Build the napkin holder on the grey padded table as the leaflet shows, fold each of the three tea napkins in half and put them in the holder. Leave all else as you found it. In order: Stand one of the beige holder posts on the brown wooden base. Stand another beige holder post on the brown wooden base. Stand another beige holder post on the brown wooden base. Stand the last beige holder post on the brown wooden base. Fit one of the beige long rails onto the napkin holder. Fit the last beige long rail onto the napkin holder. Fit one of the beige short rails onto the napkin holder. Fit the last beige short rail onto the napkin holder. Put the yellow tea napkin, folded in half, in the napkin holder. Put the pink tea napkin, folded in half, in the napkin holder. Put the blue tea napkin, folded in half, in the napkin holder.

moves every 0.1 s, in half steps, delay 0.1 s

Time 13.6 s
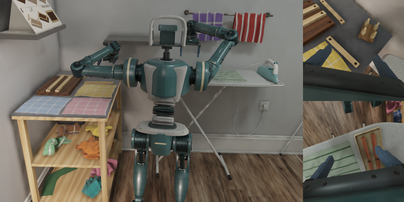C523 R571606712500600500401500510110e626563662 L420625722460571559583500556110e391614642

B507509500
hold
hold
hold
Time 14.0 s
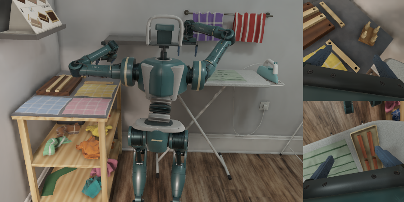C523 R567606716500600500401500510110e622563666 L416625726460571559583500556110e387614646

hold
hold
L501504507500502500460
L502510517500502500460
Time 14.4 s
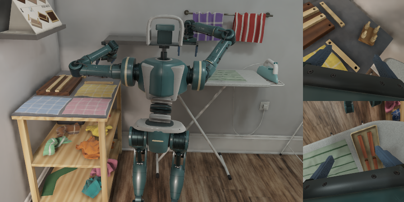C523 R567606716500600500401500510110e622563666 L416625726460571559583500556110e387614646

L504518530500504500460
L505526544500508500460
L506534556500510500460
L508538564500512500464
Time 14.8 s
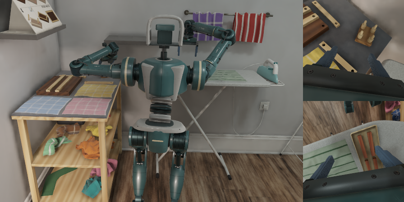C523 R567606716500600500401500510110e622563666 L417630734463571560585500552078e387614649

L510538565500512500500
L509538567500512500500
L509540567500512500500
L510538565502512501500
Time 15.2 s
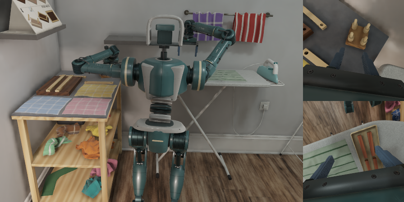C523 R567606716500600500401500510110e622563666 L420638748468571563589500545047e388613656

L508534557502510501500
L507530550500510500500
L505520537
L503512520500504500500
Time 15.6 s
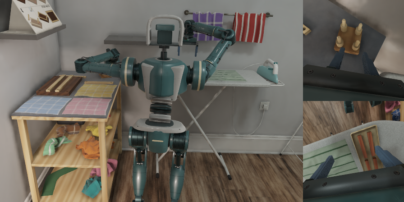C523 R567606716500600500401500510110e622563666 L421645760473571565593501538047e390614664

L501506510
L501502503
hold
hold
hold
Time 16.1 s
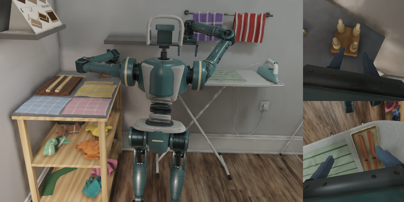C523 R567606716500600500401500510110e622563666 L422646762474571565593500537047e391615666

L499502502501500498497
L498504504
L495508509500500500500
L495512513
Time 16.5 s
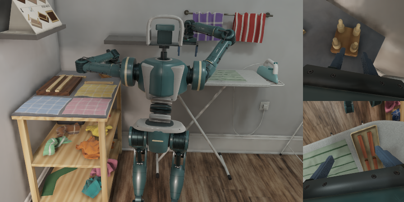C523 R567606716500600500401500510110e622563666 L422647762474571566593500537044e391615666

L494516515
L493518517
L492518518
L495518518
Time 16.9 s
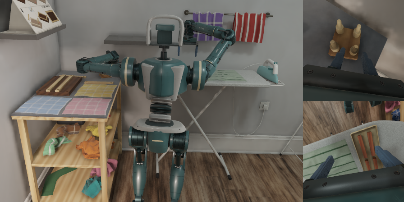C523 R567606716500600500401500510110e622563666 L420650765474571566593500537044e391615667

L494516515
L495514513
L494512511
L499508506
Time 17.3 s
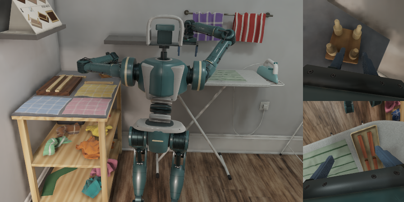C523 R567606716500600500401500510110e622563666 L419654769474571566593500537044e392616669

hold
L500500500
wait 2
L500500500500500500468
hold
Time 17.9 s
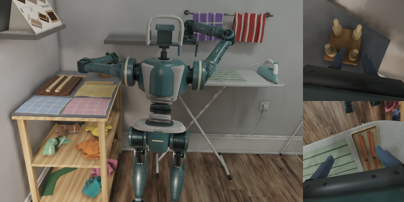C523 R567606716500600500401500510110e622563666 L419655770474571566593500537044e392616670

hold
hold
hold
hold
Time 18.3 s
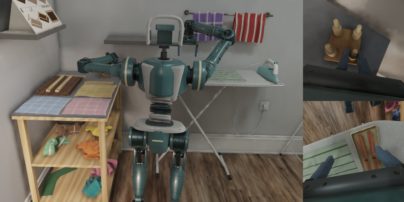C523 R567606716500600500401500510110e622563666 L419655770474571566593500537023e392616670

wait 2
L500498500
L500494500
L500490500
L500486500
L499482502
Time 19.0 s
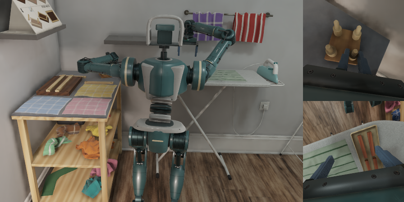C523 R567606716500600500401500510110e622563666 L419653770474571566593500537023e392616670

L499480502
Re500500500 L500478500e499488497
L500478496
L502480483
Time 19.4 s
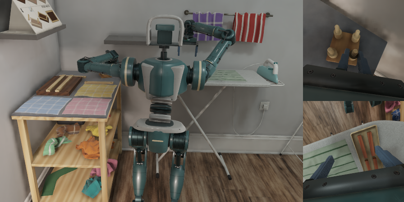C523 R567606716500600500401500510110e622563666 L419649770474571566593500537023e392615670

L506482469
L506480451
L507482438
L497484435500498500500
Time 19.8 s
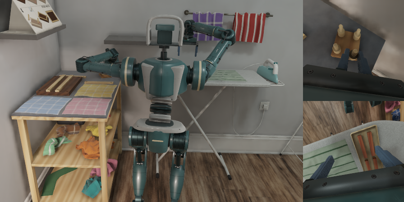C523 R567606716500600500401500510110e622563666 L420645763474571566593500537023e391614665

L484486441500494500500
L461492458500490500500
L441496470500486500500
L427498478500484500500
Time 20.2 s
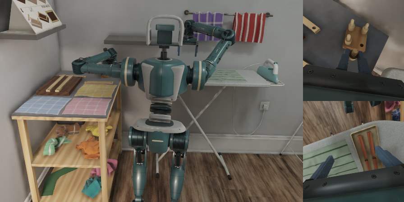C523 R567606716500600500401500510110e622563666 L416642751471570565591500540023e388614654

L421498482500484500500
L420498483500482500500
L419498485500482500500
L419498485500482500500
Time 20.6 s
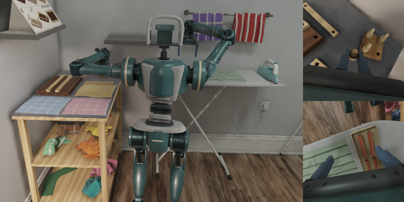C523 R567606716500600500401500510110e622563666 L401642748465570562587500550023e387614646

L420500483500482500500
L420500483500482500500
L417498484500482500500e499504486
L420498483499482502500e499506490
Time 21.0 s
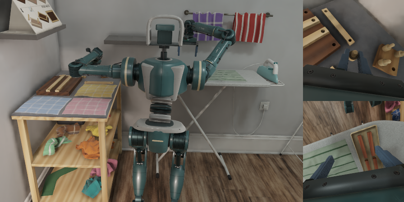C523 R567606716500600500401500510110e622563666 L381642744456571555578499563023e387614641

L420500483499482502500e498502492
L418502487500484500500e498500495
L421502491502484501500e498500499
L421504491502486501500e499502506
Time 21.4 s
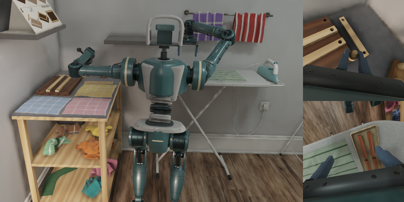C523 R567606716500600500401500510110e622563666 L366641741450571550570500571023e387615640

L420506492500486500500
L421506495500488500500
L421506495499488502500
L421506493499488502500
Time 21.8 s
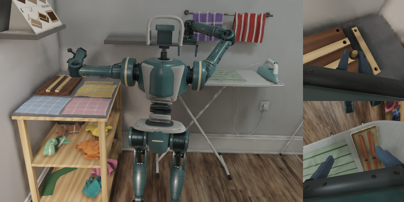C523 R567606716500600500401500510110e622563666 L348643740445571544562499578023e387615642

L423506494500486500500
L429506495502488501500
L438506496502490501500
L456504496
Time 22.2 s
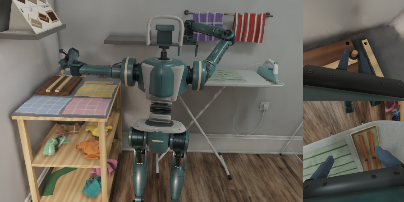C523 R567606716500600500401500510110e622563666 L331644739441571539555499584023e387614648

L476502498499496502500
L489500499
hold
hold
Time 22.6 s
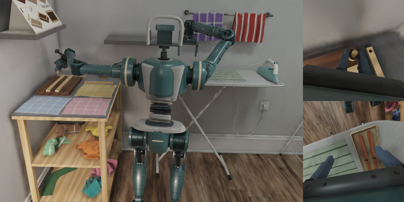C523 R567606716500600500401500510110e622563666 L323645739439570536551500586023e387614651

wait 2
L499500502
L496500503
L494502503
L491502504
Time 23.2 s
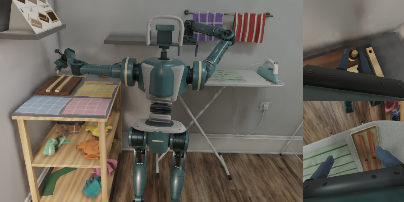C523 R567606716500600500401500510110e622563666 L322645739439570536551500586023e387614651

L491504504
L491504504
L491504504
L490502506
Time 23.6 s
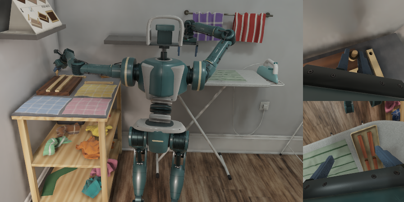C523 R567606716500600500401500510110e622563666 L320646740439570536551500586023e388614653

L490502506
L490502506
L491504504
L493504505
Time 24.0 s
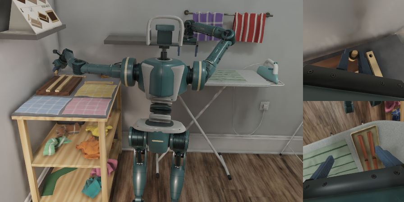C523 R567606716500600500401500510110e622563666 L318646741439570536551500586023e388615656

L493506505
L491508504
L495510502
L500510500
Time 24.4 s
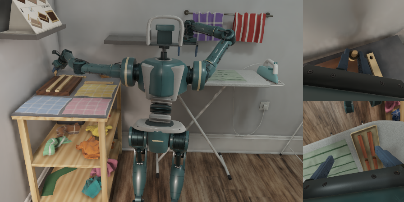C523 R567606716500600500401500510110e622563666 L316648742439570536551500586023e389615658

L502508501
L500508500
L500512500
L500516500
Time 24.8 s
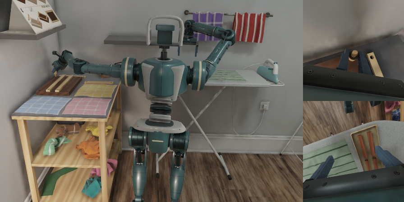C523 R567606715500600500401500510110e622563666 L316649742439570537551500586023e389615658

L499502502500500500500
L499502502499500497500
hold
hold
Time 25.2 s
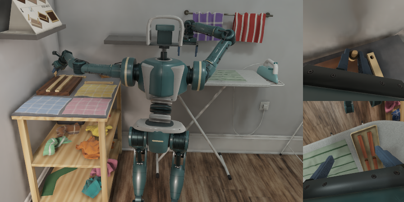C523 R567606716500600500401500510110e622563666 L316649742439570536551500586023e389615658

hold
L500502500
hold
L500504500
L500506500
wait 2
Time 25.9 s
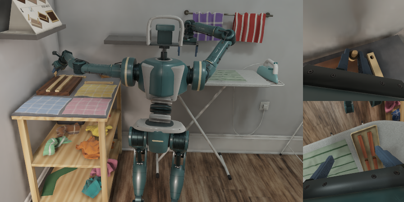C523 R567606715500600500401500510110e622563666 L316649742438570537551499586023e389615658

L500508500
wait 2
L498508499
L497508501
L498508504
L501508503
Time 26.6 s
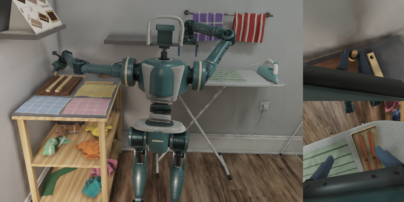C523 R567606715500600500401500510110e622563666 L316649742439570537551499586023e389615657

hold
hold
L502508501
L503508499
L501508498
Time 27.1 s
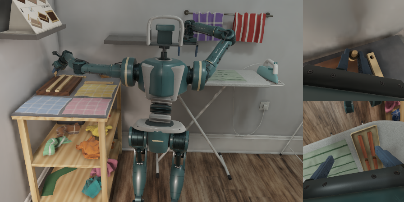C523 R567606715500600500401500510110e622563666 L316649742438570537551500586023e389615657

hold
L499508497497500496500
hold
L497508496
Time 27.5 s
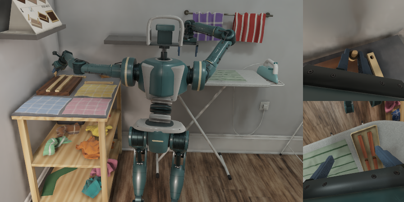C523 R567606715500600500401500510110e622563666 L316649742438569537551499586023e389615657

L496508498
L495508497
L494508499
hold
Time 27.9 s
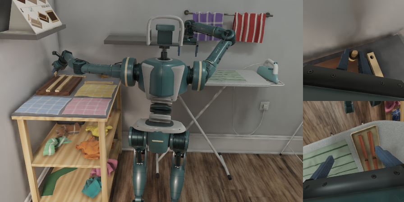C523 R567606715500600500401500510110e622563666 L316649742439570537551499586023e389615658

L495508502
hold
L496508503
L495508504
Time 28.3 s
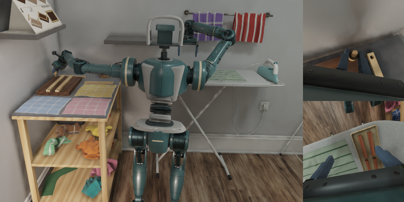C523 R567606715500600500401500510110e622563666 L316649742439571537551499586023e389615658

L498508504
L500508504
L503508504
L500508504
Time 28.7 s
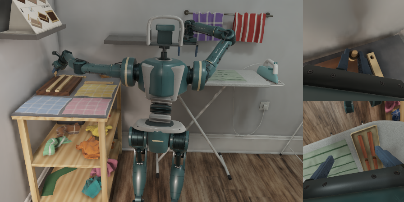C523 R567606715500600500401500510110e622563666 L316649743439570536551500586023e389615659

L499508502
hold
hold
L499508502
L499508502500498500500
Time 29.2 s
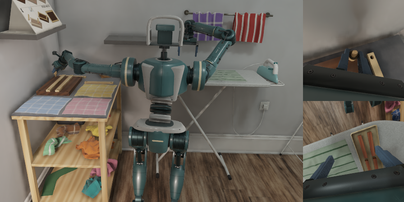C523 R567606715500600500401500510110e622563666 L316649742439570536551500586023e389615658

L502508501
L504508500
L504508500499500497500
L504508497
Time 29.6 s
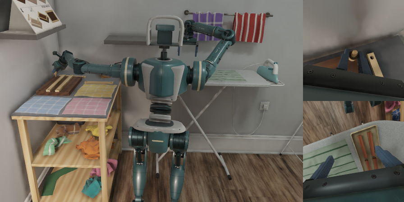C523 R567606715500600500401500510110e622563666 L316649742437569536550500587023e389615658

L505508496
L505508496
L505508496
L501508494
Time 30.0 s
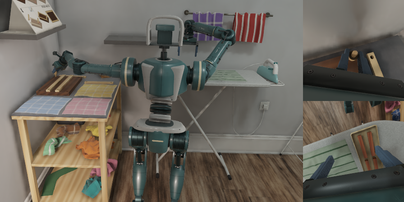C523 R567606716500600500401500510110e622563666 L317649742438569537550499587023e388615657

L499508493
hold
L498508492
L494508490
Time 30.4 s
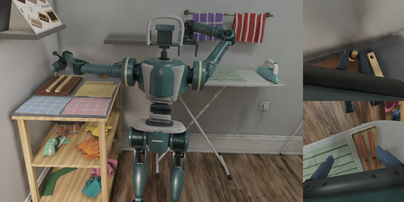C523 R567606716500600500401500510110e622563666 L317649742438569537550499587023e388615657

L491508491
hold
L489508491
L487508491
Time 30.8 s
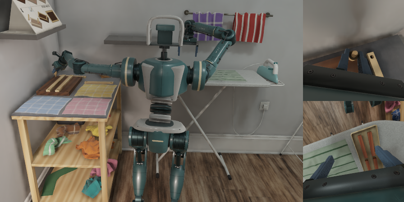C523 R567606716500600500401500510110e622563666 L317649742439570537551498586023e388615657

L484508491
L483508493
L484510496
L488510498
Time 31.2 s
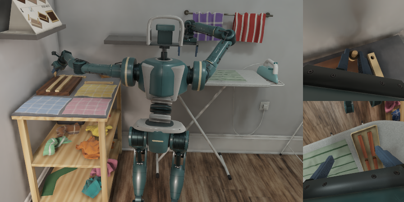C523 R567606715500600500401500510110e622563666 L316649742440571537551498586023e389615658

L489508499
L493508501
L495510502
L495510504
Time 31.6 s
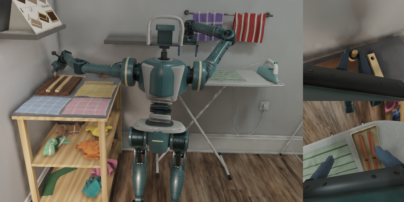C523 R567606715500600500401500510110e622563666 L315649742439571536550499587023e389615659

L497508505
L502508505
L503508506
L504508509
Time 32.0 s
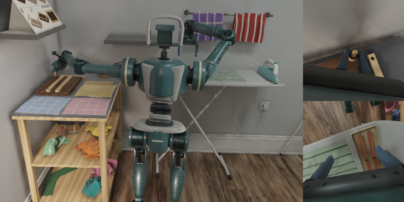C523 R567606715500600500401500510110e622563666 L315649742438570535549500587023e389615659

L503508506
L501508503
L502508501
L502508501501498498500
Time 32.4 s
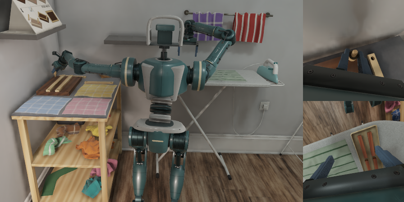C523 R567606715500600500401500510110e622563666 L316649742438570535549500587023e389615659

hold
L499508502
hold
L499510502500500500500
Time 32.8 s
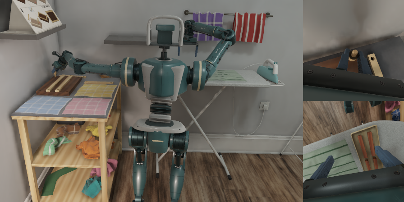C523 R567606715500600500401500510110e622563666 L316649742437570535548500587023e389615659

L500512500499500502500
hold
L497514501
L497518501498500499500
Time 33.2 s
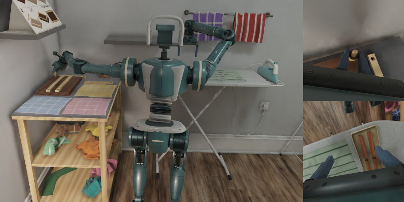C523 R567606715500600500401500510110e622563666 L316649742436569535549500587023e389615658

hold
L497520501500498500500
L496520500
L496522500498500499500
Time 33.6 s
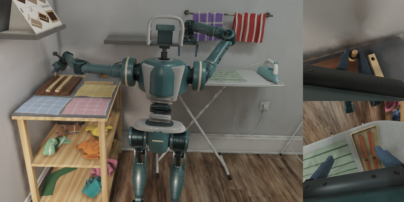C523 R568606715500600500401500510110e622563666 L316650742435568535548500588023e389615658

L496522500
L496522500498500499500
L496522500
L496522500498500499500
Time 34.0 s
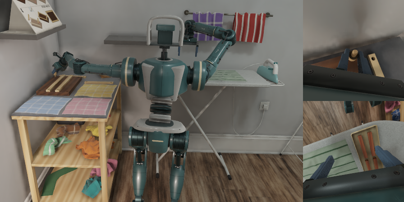C523 R568606715500600500401500510110e622563666 L316650742435567536548500588023e389615657

L496524500497500501500
hold
L496522500498500499500
L496522498
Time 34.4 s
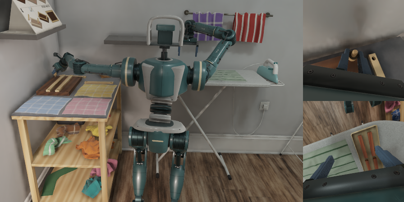C523 R568606715500600500401500510110e622563666 L316651742434566536548500588023e388615657

L496524500498500499500
L496524500498498499500
L496522500498498499500
L496522498498500499500
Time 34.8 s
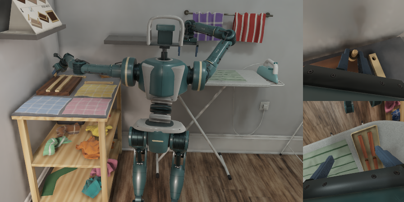C523 R568606715500600500401500510110e622563666 L316652742433565536548500588023e388616656

L496524500
L496524500498500499500
hold
L496524500499500502500
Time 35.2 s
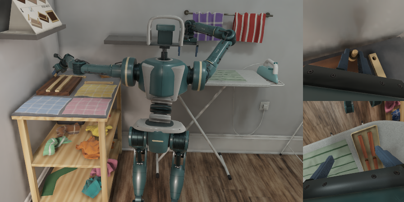C523 R568606715500600500401500510110e622563666 L316652742433564537548499588023e388616655

hold
L496524500
hold
L496524500498500499500
